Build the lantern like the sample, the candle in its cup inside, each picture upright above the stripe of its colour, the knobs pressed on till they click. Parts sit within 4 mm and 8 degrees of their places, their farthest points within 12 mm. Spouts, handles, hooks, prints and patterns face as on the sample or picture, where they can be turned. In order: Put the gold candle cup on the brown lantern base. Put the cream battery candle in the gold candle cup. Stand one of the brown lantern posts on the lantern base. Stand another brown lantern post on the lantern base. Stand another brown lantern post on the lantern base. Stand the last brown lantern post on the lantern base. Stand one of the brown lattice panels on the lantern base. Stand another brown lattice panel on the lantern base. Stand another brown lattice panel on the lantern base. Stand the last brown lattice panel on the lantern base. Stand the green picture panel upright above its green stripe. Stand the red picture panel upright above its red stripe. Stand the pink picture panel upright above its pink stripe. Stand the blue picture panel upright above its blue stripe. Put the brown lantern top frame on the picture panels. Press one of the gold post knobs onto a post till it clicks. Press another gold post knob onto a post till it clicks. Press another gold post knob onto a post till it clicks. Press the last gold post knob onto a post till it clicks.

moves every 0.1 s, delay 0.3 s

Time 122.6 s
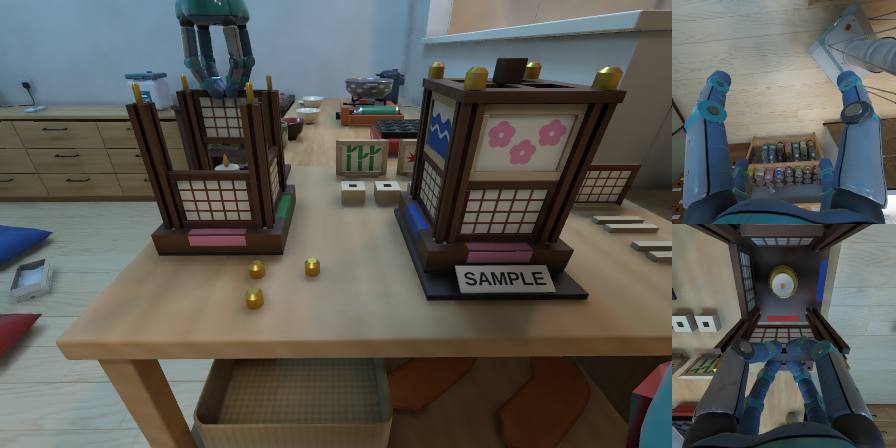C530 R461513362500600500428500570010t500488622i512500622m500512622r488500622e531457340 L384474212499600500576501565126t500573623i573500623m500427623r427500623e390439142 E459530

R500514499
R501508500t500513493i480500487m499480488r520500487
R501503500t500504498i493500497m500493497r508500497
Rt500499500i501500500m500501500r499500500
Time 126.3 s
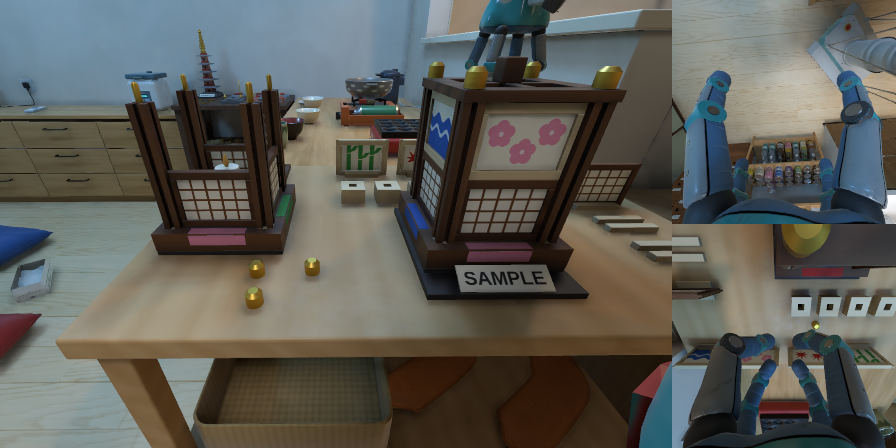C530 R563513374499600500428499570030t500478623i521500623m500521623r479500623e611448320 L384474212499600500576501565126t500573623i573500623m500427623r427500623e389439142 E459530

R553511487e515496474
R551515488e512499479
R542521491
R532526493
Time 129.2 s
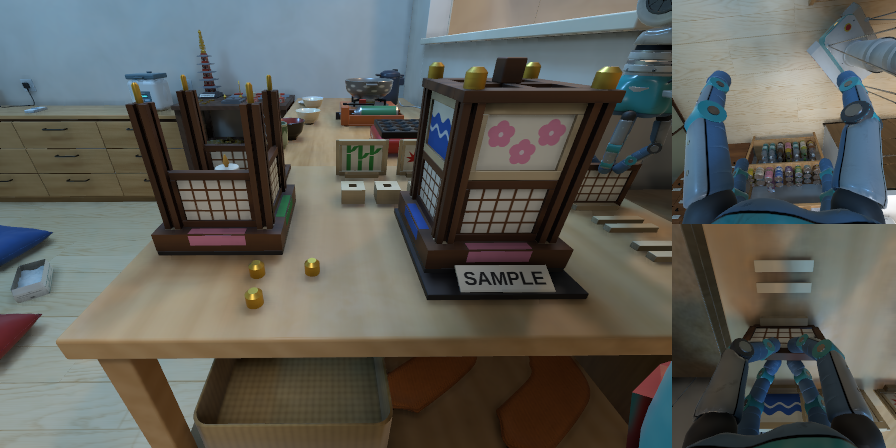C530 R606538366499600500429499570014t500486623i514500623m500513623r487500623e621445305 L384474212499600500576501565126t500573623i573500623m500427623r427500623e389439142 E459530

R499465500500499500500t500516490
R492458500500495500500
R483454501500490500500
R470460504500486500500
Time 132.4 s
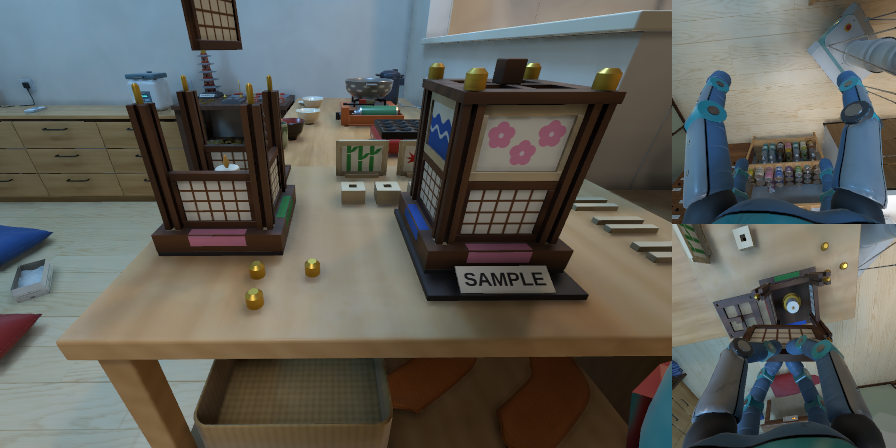C530 R462480352499600499418499442011t500487621i512500622m500512622r489500622e531444336 L384474212499600500576501565126t500573623i573500623m500427623r427500623e390439142 E459530

R495513498501496501500i474499482m501476484r525499482
R501507499i474499482m502476484r525499482e503500503
R502501500500500500500i474499482m502476484r525499482
Ri474499482m502476484r525499482
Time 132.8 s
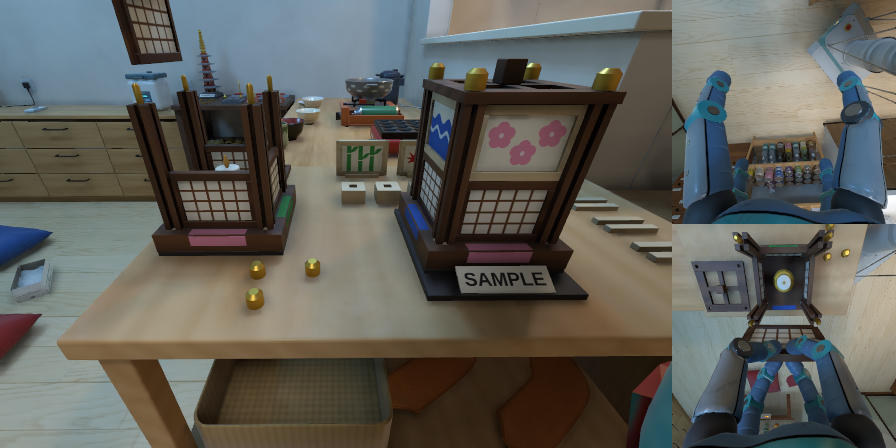C530 R448485347500600499430499429011t500487621i512500622m500512622r489500622e517447330 L384474212499600500576501565126t500573623i573500623m500427623r427500623e390439142 E459530

R500498499i474499482m502476484r525499482
Ri474499482m502476484r525499482
Ri474499482m502476484r525499482
Ri474499482m502476484r525499482
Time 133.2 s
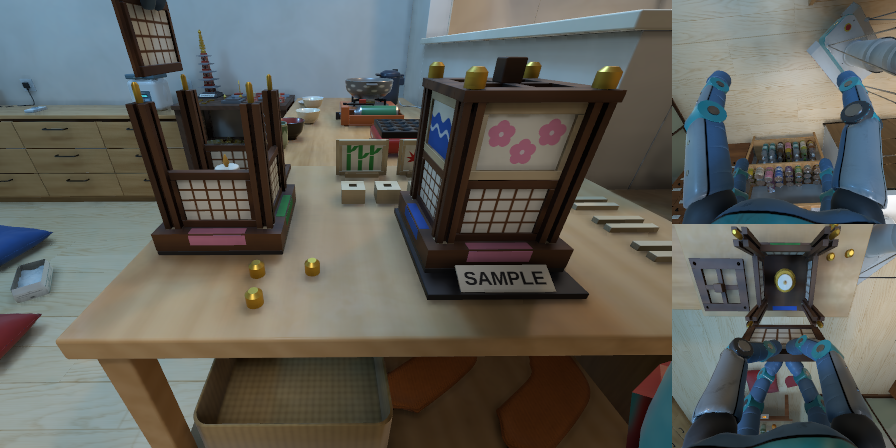C530 R448487347500600499431499428011t500487621i512500622m500512622r489500622e518447331 L384474212499600500576501565126t500573623i573500623m500427623r427500623e390439142 E459530

R501498498i474499482m502476484r525499482
Ri474499482m502476484r525499482
Ri474499482m502476484r525499482
Ri474499482m502476484r525499482
Ri474499482m502476484r525499482
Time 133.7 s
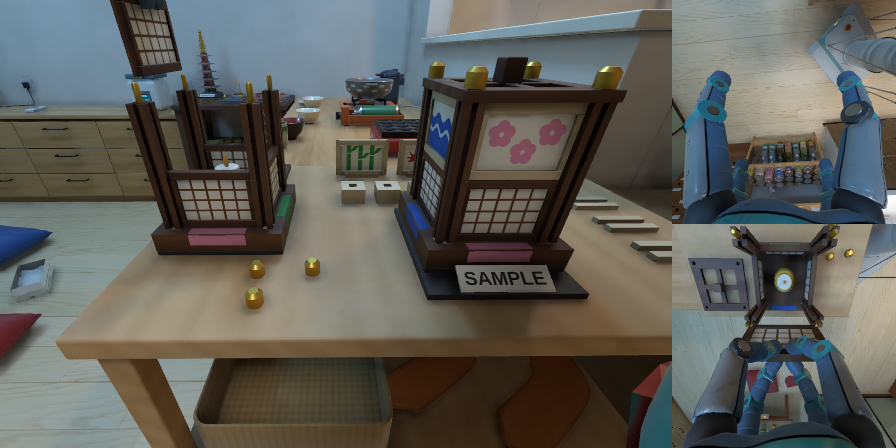C530 R448487347500600499431499428011t500487621i512500622m500512622r489500622e518447331 L384474212499600500576501565126t500573623i573500623m500427623r427500623e390439142 E459530

R501499500i474499482m502476484r525499482
R501500500499499500500i474499482m502476484r525499482
R500502500i474499482m502476484r525499482
R500503499i474499482m502476484r525499482
R500504499i474499482m502476484r525499482
R501504499i474499482m502476484r525499482
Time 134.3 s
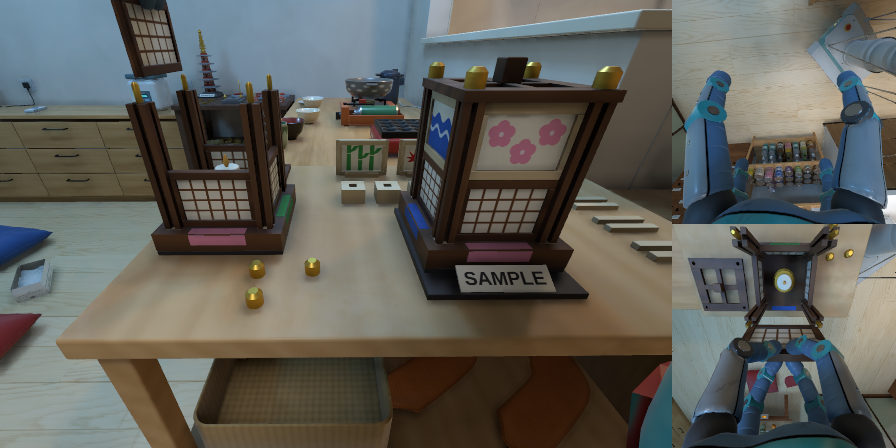C530 R448487347500600499431499427011t500487621i512500622m500512622r489500622e518447331 L384474212499600500576501565126t500573623i573500623m500427623r427500623e389439142 E459530

R501504499i474499482m502476484r525499482
R501504500i474499482m502476484r525499482
R501504500i474499482m502476484r525499482
R501504499i474499482m502476484r525499482
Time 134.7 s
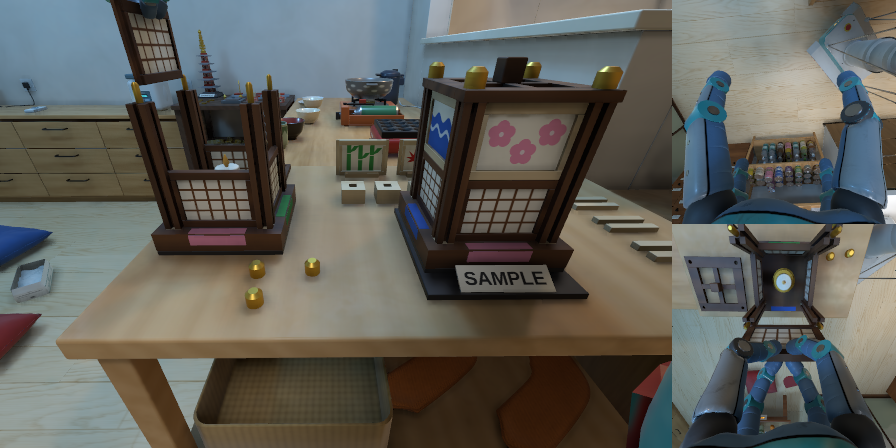C530 R448489347500600498431499427011t500487621i512500622m500512622r489500622e518448331 L384474212499600500576501565126t500573623i573500623m500427623r427500623e390439142 E459530

R501504499i474499482m502476484r525499482
R500504499i474499482m502476484r525499482
R500504500t501516490i474499482m502476484r525499482
R501504499t501516490i474499482m503476484r525499482
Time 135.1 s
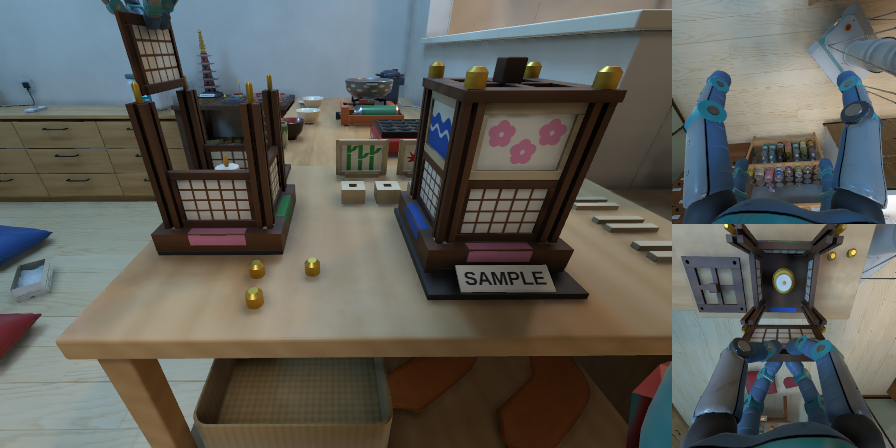C530 R448491347500600498431499427011t500487621i512500622m500512622r489500622e519449332 L384474212499600500576501565126t500573623i573500623m500427623r427500623e390439142 E459530

R501503499t501516490i474499482m503476484r525499482
Rt501516490i474498482m503476484r525499482
Rt501516490i474498483m503476484r525498482
Rt501516490i474498483m503476484r525498482
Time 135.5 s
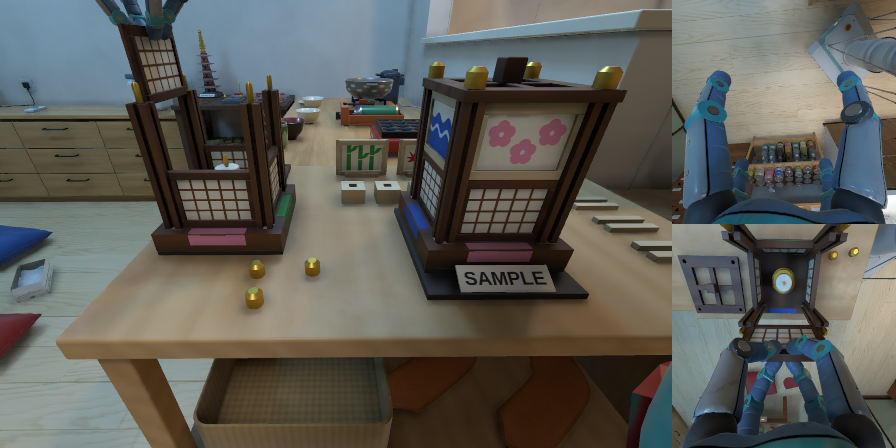C530 R448494347500600498431499427011t500487621i512500622m500512622r489500622e519451333 L384474212499600500576501565126t500573623i573500623m500427623r427500623e390439142 E459530

Rt501516490i474498482m503476484r525498482
R501501500t501516490i474498482m503476484r525498482
R501507499t501516490i474498482m503476484r525498482
R501517499t501516490i474498482m503476484r525498482
R500527500t501516490i474498482m503477484r525498482
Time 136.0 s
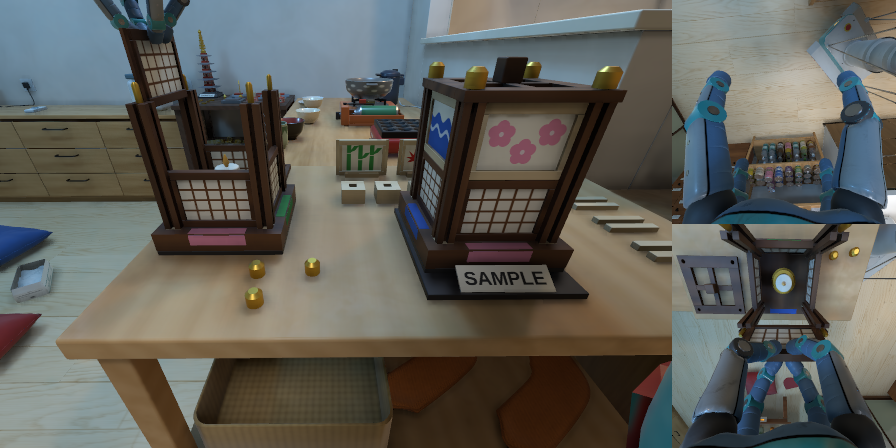C530 R448495347500600498431499427011t500487621i512500622m500512622r489500622e519451333 L384474212499600500576501565126t500573623i573500623m500427623r427500623e390439142 E459530

R500535500t501516490i474498482m503477484r525498482
R500539499t501516490i474498482m503477484r525498482
R501539499t501516490i474498482m503477484r525498482e502517504
R501539499t501516490i474498482m503477484r525498482
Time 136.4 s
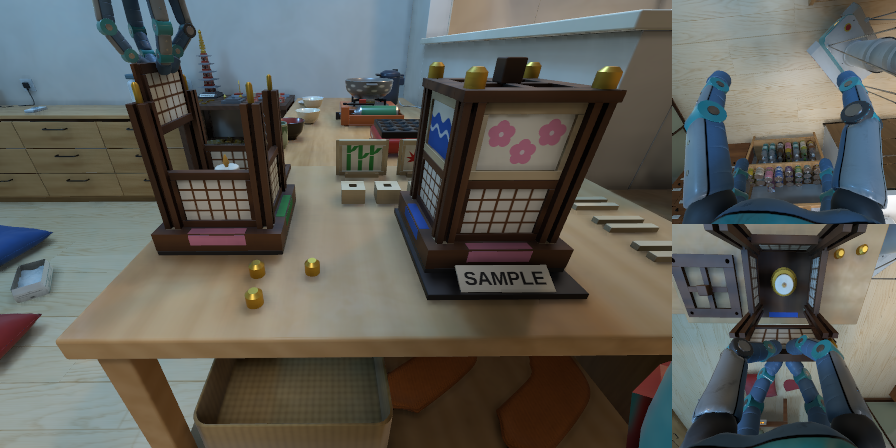C530 R448504347500600498431499427011t500487621i512500622m500512622r489500622e520455334 L384474212499600500576501565126t500573623i573500623m500427623r427500623e389439142 E459530

R500534500t501516490i474498482m503477484r525498482
R500526500t501516490i474498482m503477484r525498482
R501517499t501516490i474498482m503477484r525498482
R501510499t501516490i474498482m503477484r525498482
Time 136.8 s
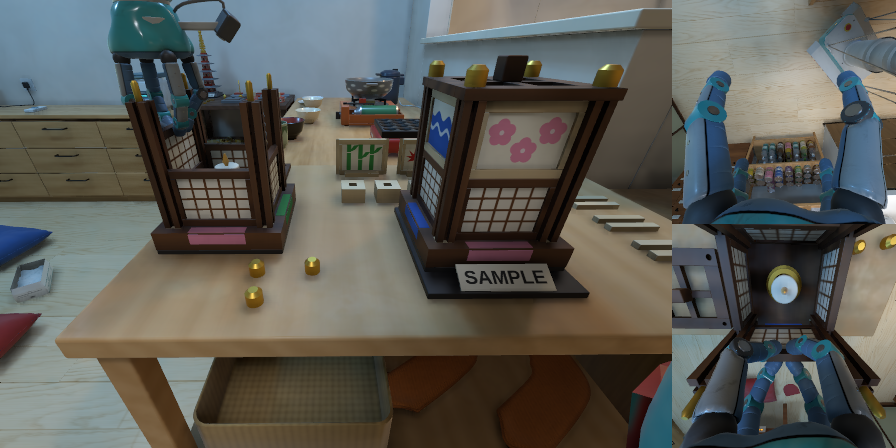C530 R448522347500600498431499427011t500487621i512500622m500512622r489500622e520463336 L384474212499600500576501565126t500573623i573500623m500427623r427500623e390439142 E459530

R500505499t500509495i486499492m502487493r514499492
R500502500t500500501i499500500m500499500r501500500
Rt500498500i501500500m500501500r499500500
Rt500497500i502500500m500502500r498500500
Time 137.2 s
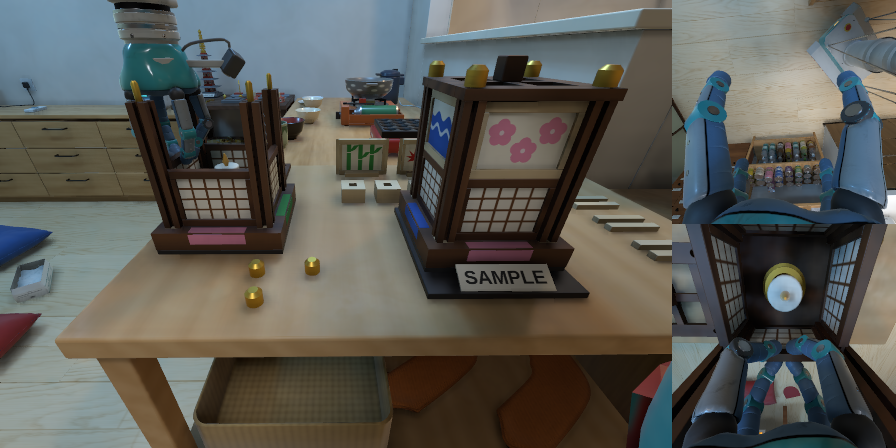C530 R448529347500600498431499427011t500487622i512500622m500512622r489500622e520468336 L384474212499600500576501565126t500573623i573500623m500427623r427500623e389439142 E459530

Ri502500499m500502499r498500499
hold
R501499499
R501496499m500501500r499500500
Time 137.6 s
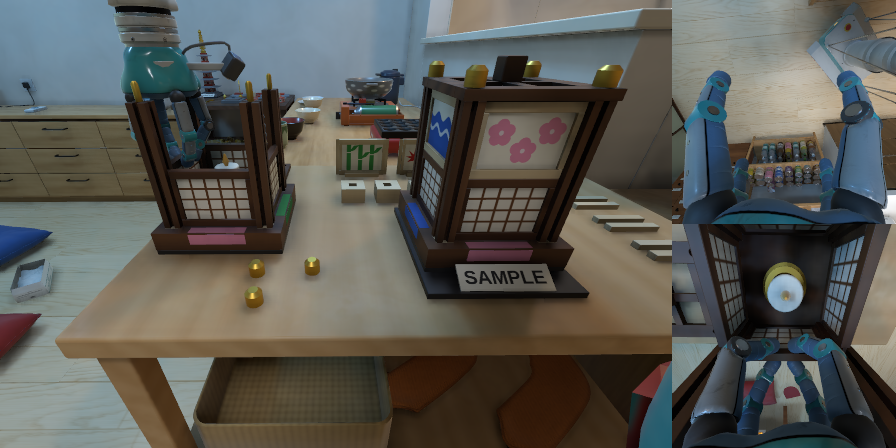C530 R448529347500600498431499428017t500484622i515500623m500514623r486500623e520469335 L384474212499600500576501565126t500573623i573500623m500427623r427500623e389439142 E459530

R501491499t500500499
R500481499
R500471500
R500461500
R501453500t500500501i502500500m500501500r498500500e500474497
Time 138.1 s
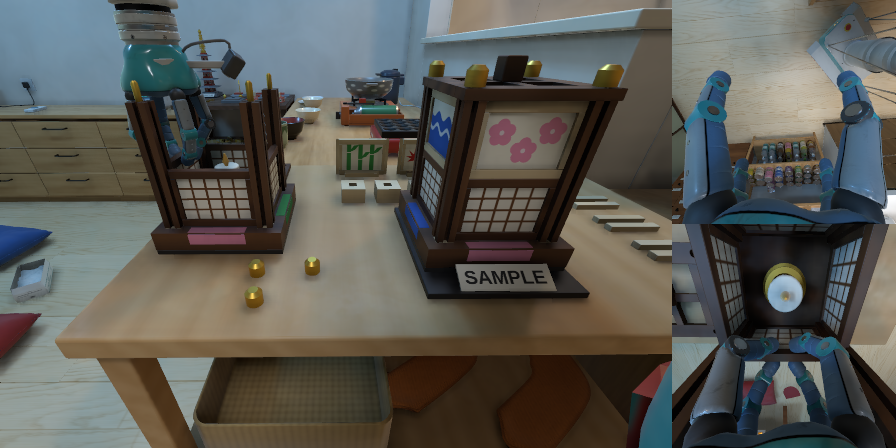C530 R448528347500600498431498427019t500483622i516500622m500516622r484500622e520468336 L384474212499600500576501565126t500573623i573500623m500427623r427500623e390439142 E459530

R500452499t500499502i502500501m500502501r497500501
R500457499t500498502i502500501m500503501
R501467499i502500501
R501478500
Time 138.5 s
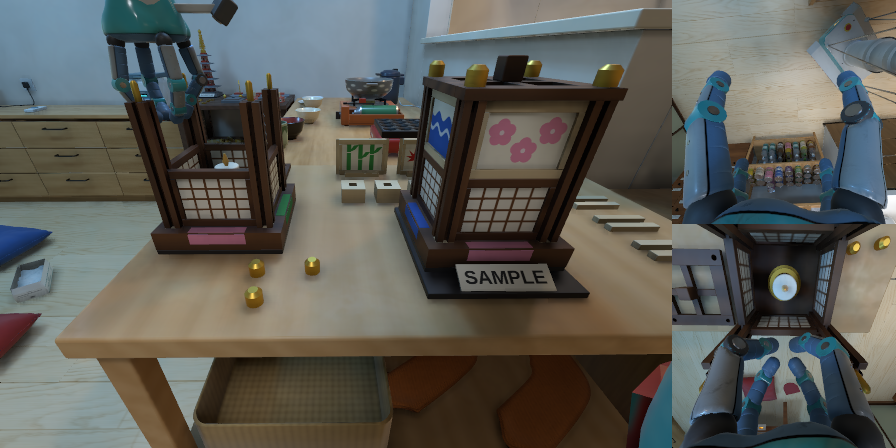C530 R448513347499600498431498427019t500483621i516500622m500516622r484500622e520460335 L384474212499600500576501565126t500573623i573500623m500427623r427500623e389439142 E459530

R500488500t500499500r499500500
R500495499
hold
hold
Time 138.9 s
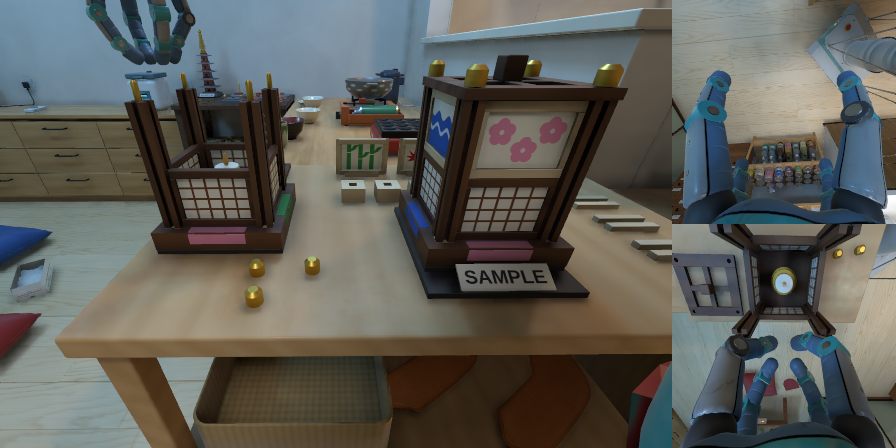C530 R448498347499600498431499427024t500482623i519500623m500519623r482500623e519453333 L384474212499600500576501565126t500573623i573500623m500427623r427500623e389439142 E459530

hold
R503499500500501500500 B500500502
R503499501 L501499498 B500500504
R503498502 L501499495500499500500 B500500508
R504498501 L501499492 B499500512
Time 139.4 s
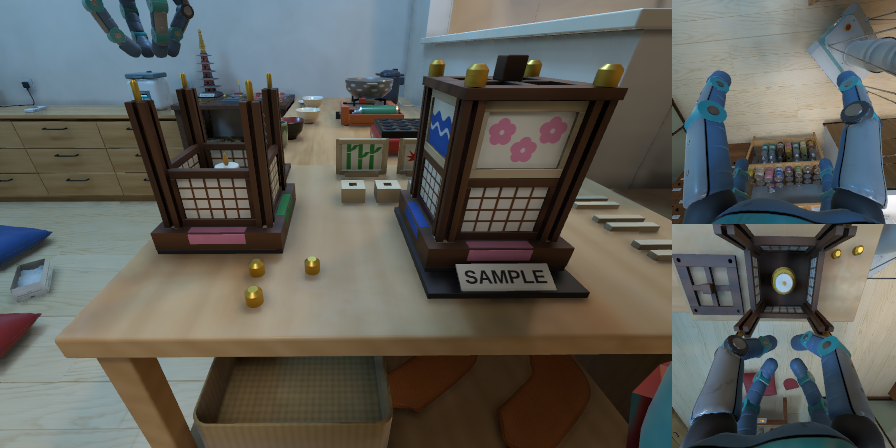C530 R448497347500600498431499427024t500481623i519500623m500519623r481500623e519452333 L384474212499600500576501565126t500573623i573500623m500427623r427500623e389439142 E459530

R506498501500501501500 L501498491500498500500 B499500515
R508498502500502501500 L501498492 B499501517
R510499505500503500500 L500499494500499500500 B499502519
R513499505500503500500 L500499494500499500500 B499502521
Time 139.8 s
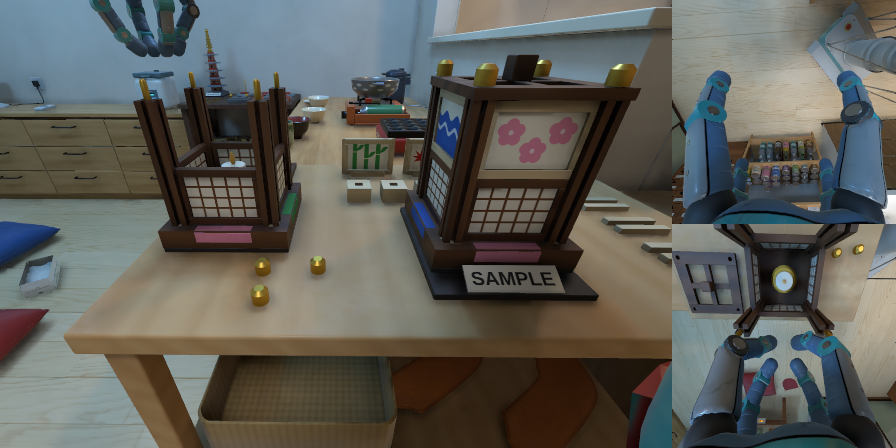C530 R449497348500600498431498428024t500481623i519500623m500519623r481500623e521452334 L384474210499600500575501566126t500573623i573500623m500427623r427500623e390439141 E459530

R515499505500503500500 L500498494 B499503522
R517498506500504500500 L500498495 B499504523
R518498507500504500500 L499499496500499500500 B499505523
R519499507500504500500e518498507 L499499496 B499506524
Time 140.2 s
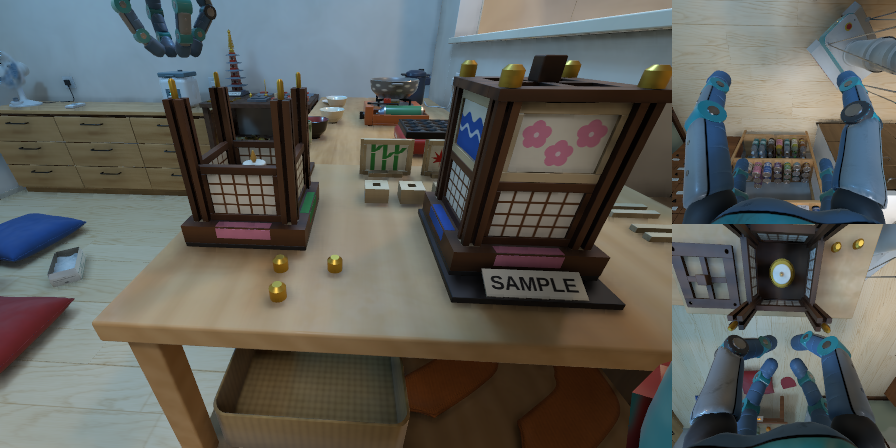C530 R454497350499600498428498431024t500481623i519500623m500519623r481500623e526452336 L384474208500600500574500568126t500573623i573500623m500427623r427500623e391440139 E459530

R520499506500504500500e518495506 L499499497 B499507524
R520498505500504500500e519496505 L499499497 B499508523
R520499506500504500500 B498509521
R519499505500505500500 L499498500 B498510520
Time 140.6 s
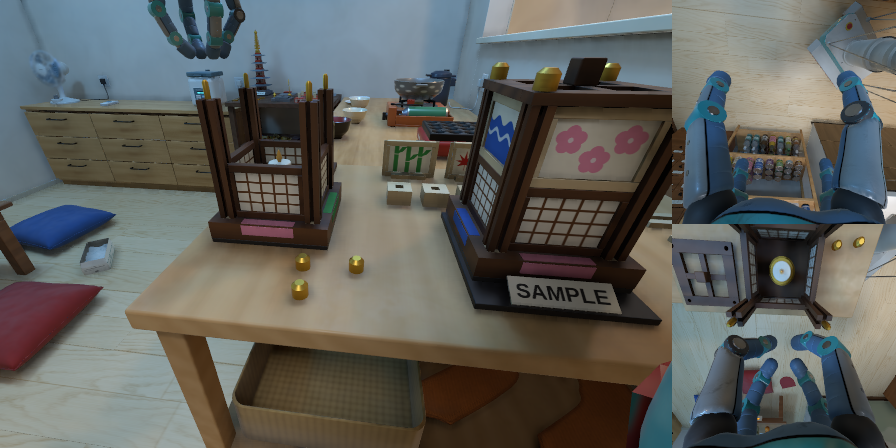C530 R461498353499600498423498436024t500481623i519500623m500519623r481500623e533453339 L383474206500600500573500568126t500573623i573500623m500427623r427500623e391441138 E459530

R519498504500504500500 L500498500 B499510521
R516498503500503500500 L499499499500501500500 B499511518
R515499503499503500500 L498500502 B498512513
R517499503499504500500 L499498504500501501500 B498513511
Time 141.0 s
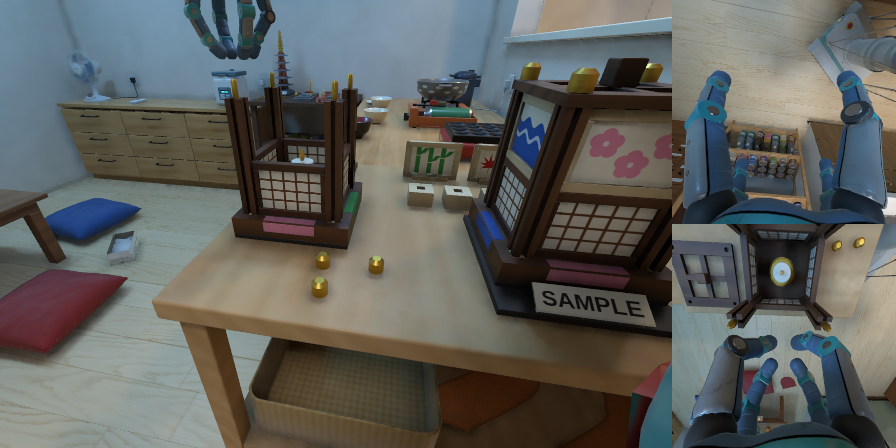C530 R470498356499600499419498441024t500481623i519500623m500519623r481500623e542452341 L382474206500600500573501568126t500573623i573500623m500427623r427500623e391440138 E459530

R514498501500503500500 L500497503500501501500 B499513510
R509498500 L500499503500502500500 B499514506
R507499501500502500500 L499500505
R509499501 L500498506500501500500
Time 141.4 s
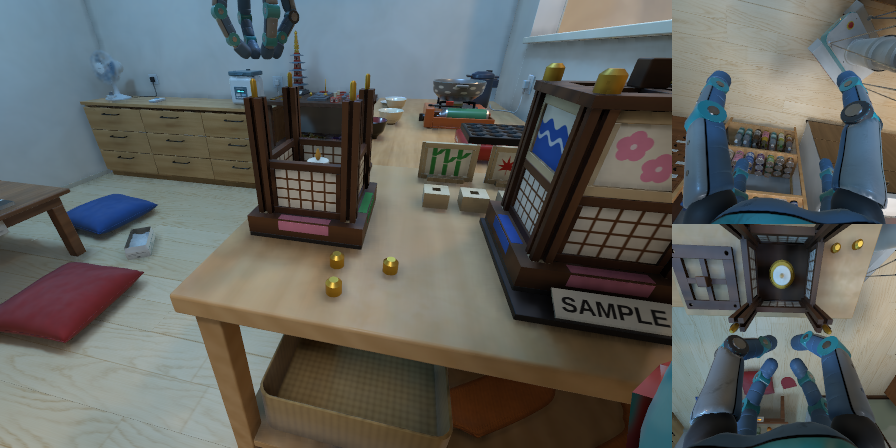C530 R476498358499600498416498445024t500481623i519500623m500519623r481500623e548452342 L382474207499600500574501567126t500573623i573500623m500427623r427500623e391440138 E459530

R507498501500501500500 L500498505501501500500
R503498500
R501499499 L500499500
hold
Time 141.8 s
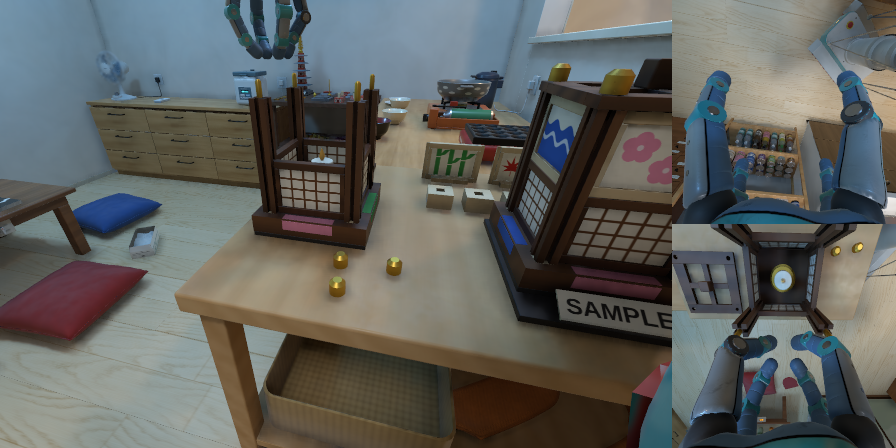C530 R480498358498600498415498447024t500481623i519500623m500519623r481500623e551452343 L381474210499600500576501566126t500573623i573500623m500427623r427500623e390440140 E459530

hold
hold
B500500500
R502494500500502500500
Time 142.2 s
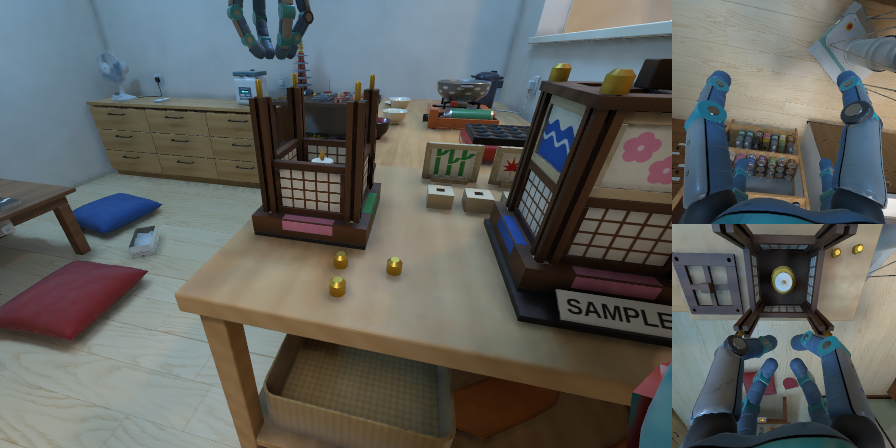C530 R480498358499600498415498447024t500481623i519500623m500519623r481500623e552452343 L381474210499600500576500565126t500573623i573500623m500427623r427500623e390440140 E459530

R504491503500505500500
R513491508500509500500
R521494513500513500500t500497500i503500500m500503500r497500500
R524499517500516500500
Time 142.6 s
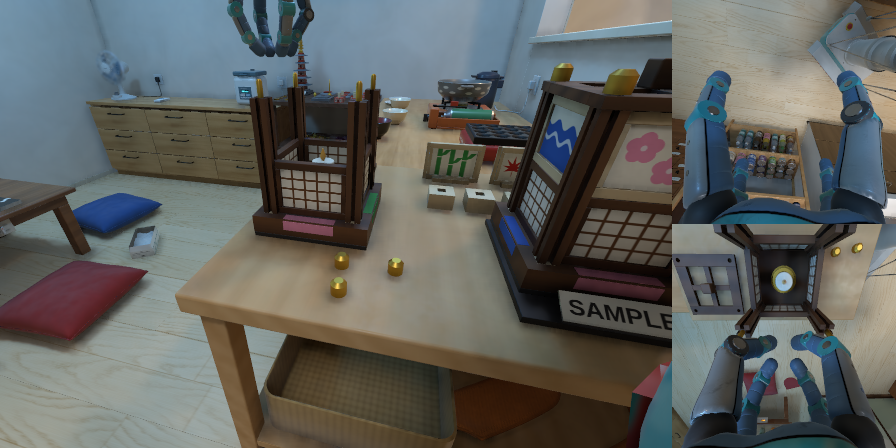C530 R481497359499600498414498449024t500481623i519500623m500519623r481500623e552451343 L381474210500600500576500565126t500573623i573500623m500427623r427500623e390440140 E459530

R525504518500518500500
R527507518500519500500r499500500
R530509520500519500500
R533511522500519500500
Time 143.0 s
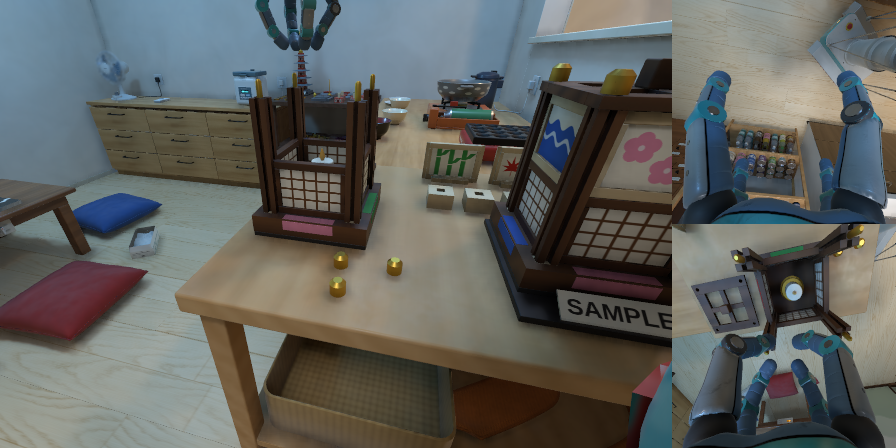C530 R489496365498600498405498468029t500479623i521500623m500521623r479500623e558451343 L381474210499600500576500565126t500573623i573500623m500427623r427500623e390440140 E459530

R534512522500519499500e522501497
R535512520500519499500
R536512519501519500500
R538513518501519500500
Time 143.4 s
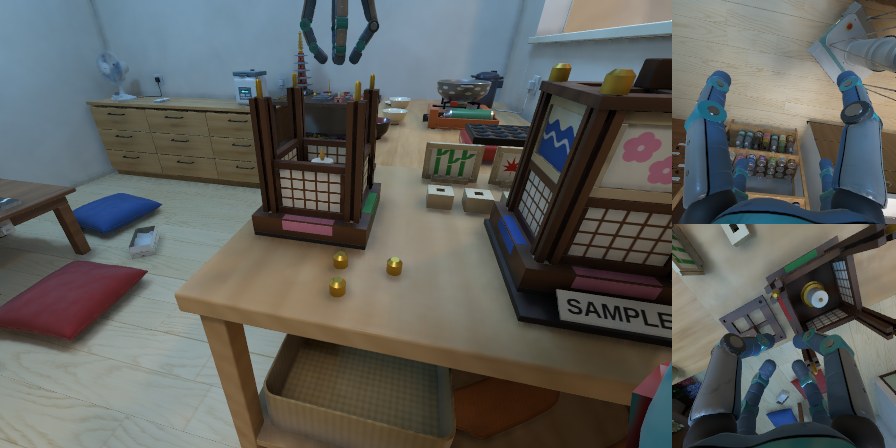C530 R502501374498600498400498496030t500478623i522500623m500522623r478500623e567453343 L381474210499600500576500565126t500573623i573500623m500427623r427500623e390440140 E459530

R538512516500519500500
R538512514500519500500
R539512512500519500500
R540512510500519499500
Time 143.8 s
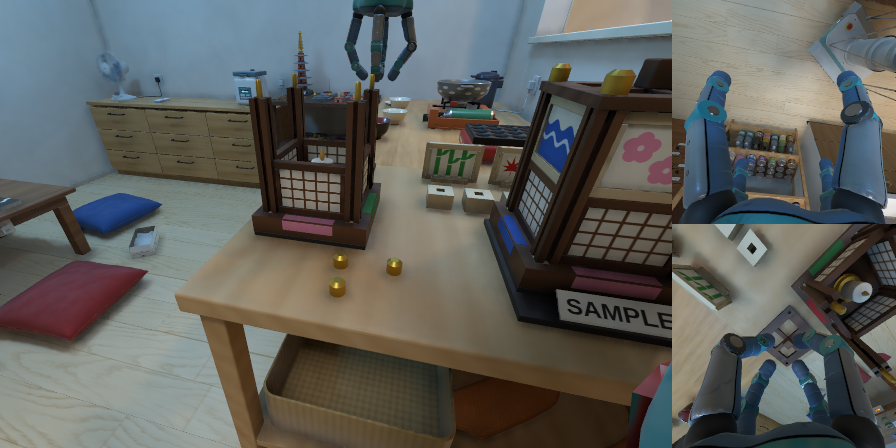C530 R518507383498600499403498525030t500478623i522500623m500522623r478500623e577454341 L381474210499600500576500565126t500573623i573500623m500427623r427500623e390440140 E459530

R540512509500519499500
R537513508500518500500
R535513508500519500500
R531513506500519500500
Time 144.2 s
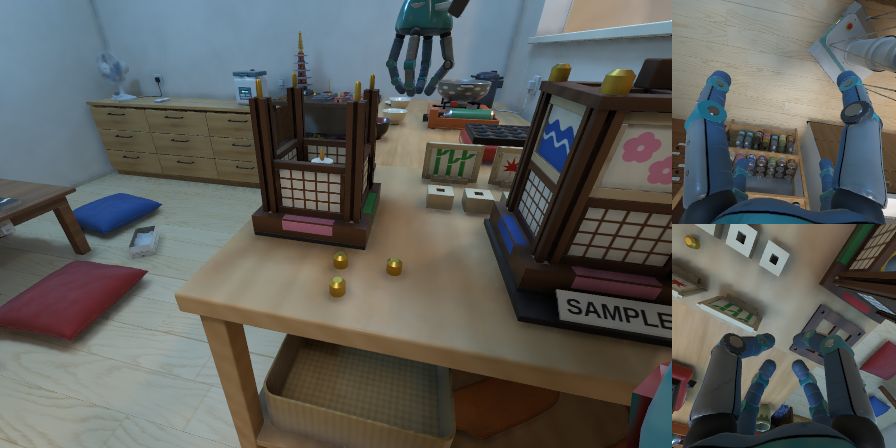C530 R535513389498600499415499552030t500478623i522500623m500522623r478500623e587455338 L381474210499600500576500565126t500573623i573500623m500427623r427500623e390440140 E459530

R526515505500518500500
R524521505500517499500e505500497
R522526504500515499500e504503498
R513522502501510500500
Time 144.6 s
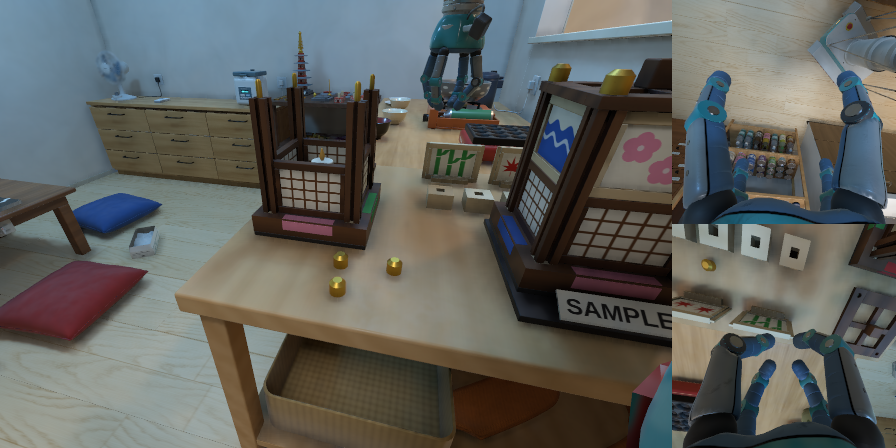C530 R549519392498600499433499574030t500478623i522500623m500522623r478500623e594456335 L381474210499600500576500565126t500573623i573500623m500427623r427500623e390440140 E459530

R505515500
R501506500500501500500
R500501500
hold
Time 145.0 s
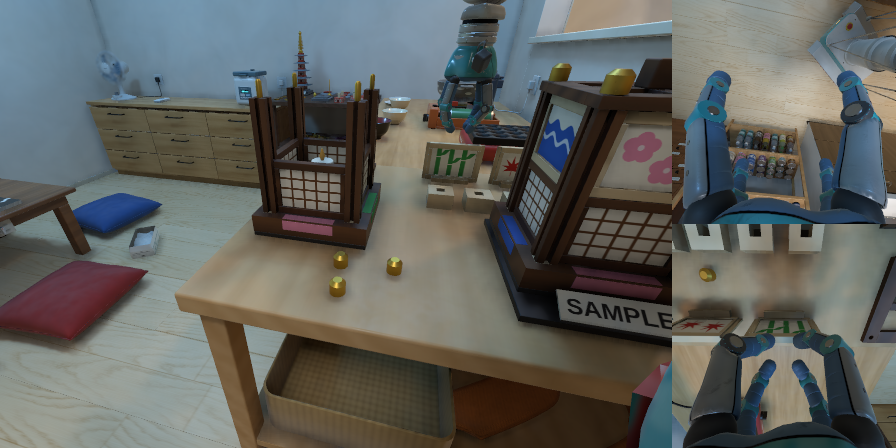C530 R556530394499600500448499585030t500478623i522500623m500522623r478500623e596458335 L381474210499600500576500565126t500573623i573500623m500427623r427500623e390440140 E459530

hold
R500506499
R499514499t500504500i496500500m500496500r504500500
R500516499t500505500i495500500r505500500
